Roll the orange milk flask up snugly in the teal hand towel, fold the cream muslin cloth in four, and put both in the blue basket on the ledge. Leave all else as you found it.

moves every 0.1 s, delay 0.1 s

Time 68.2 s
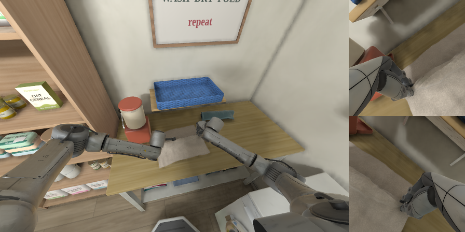C543 R545672385500600500472500596000t517542634i526553635m506552635r489551632e605622289 L475672365500600500527500404000t517459635i526447635m508447636r489449631e404588311

Rt505539479 Lt506457477
R500497499t505539479 L500499499t506457477
R502491501t505539479 L503492500t506457477
R505483502t505539479 L506483501500499500500t506457477
R510473504t505539479 L510473502t506457477
R513465505500499500500t505539479 L513466503500499500500t506457477e508482511
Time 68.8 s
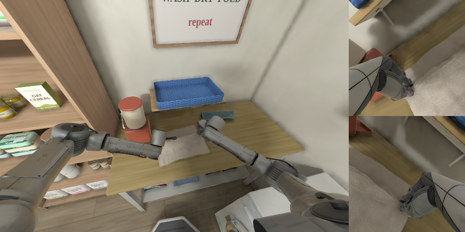C543 R548666386500600500472500596000t517542634i526553635m506552635r489551632e608619290 L477666365500600500528500404000t517459635i526447635m508447636r489449631e405585313

R515461507500498500500t505539479 L516462504500499500500t506457477e509478512
R516461508t505539479 L518461505500499500500t506457477e512479512
R516462508500499500500t505539479 L517462505500499500500t506457477e513481511
R515464507500499500500t505539479 L516464504500499500500t506457477e513482510
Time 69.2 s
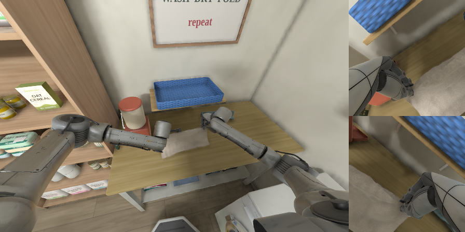C543 R554651390500600500470500595000t517542634i526553635m506552635r489551632e614610294 L484651368500600500530500404000t517459635i526447635m508447636r489449631e409577317

R512470506t505539479 L513471503500499500500t506457477e513485509
R509479503t505539479 L510480501t506457477
R506495496501500500500t505539479 L506495495502500500500t506457477
R505509489503500501500t505539479 L504509489503500501500t506457477
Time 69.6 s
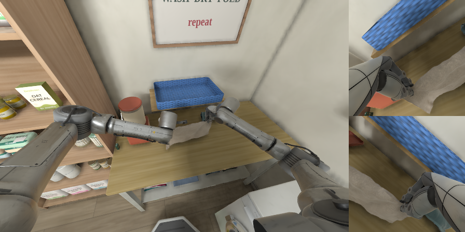C543 R559642391500600500469500595000t517542634i526553635m506552635r489551632e618605295 L489642369500600500530500405000t517459635i526447635m508447636r489449631e412572320

R505519480504500501500t505539479 L505519480504500502500t506457477
R507522475506500501500t505539479 L507522475506500502500t506457477
R508524472506500502500t505539479 L508524472506500502500t506457477e510523495
R508525471506500502500t505539479 L508525471506500502500t506457477e512522495
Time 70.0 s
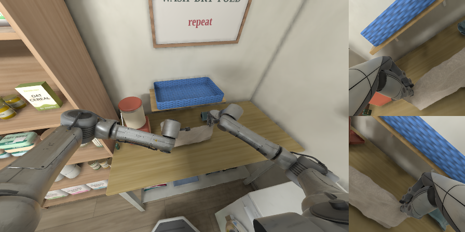C543 R561650384498600507470493595000t517542634i526553635m506552635r489551632e621612282 L491650361497600507530508405000t517459635i526447635m508447636r489449631e415581318

R508525472506500502500t505539479 L508525472506500502500t506457477e514522495
R507525473506500502500t505539479 L507526473506500502500t506457477e514524493
R507525473506500502500t505539479 L508526473506500502500t506457477e515524492
R507525473506500502500t505539479 L508525473506500501500t506457477e516524491
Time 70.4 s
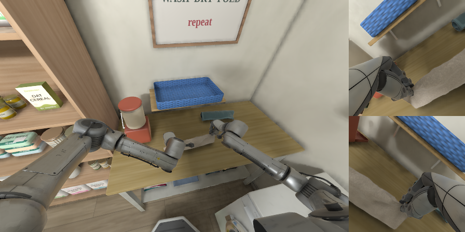C543 R565661373495599516470484594000t517542634i526553635m506552635r489551632e623618265 L495661350494599516530517406000t517459635i526447635m508447636r489449631e421591315

R508525473506500502500t505539479 L507525473505500501500t506457477e516524491
R508526472505500501500t505539479 L507525473505500502500t506457477e516524490
R508525472504500501500t505539479 L508525472504500502500t506457477e517524488
R508524473504500501500t505539479 L508524473504500501500t506457477e516523487
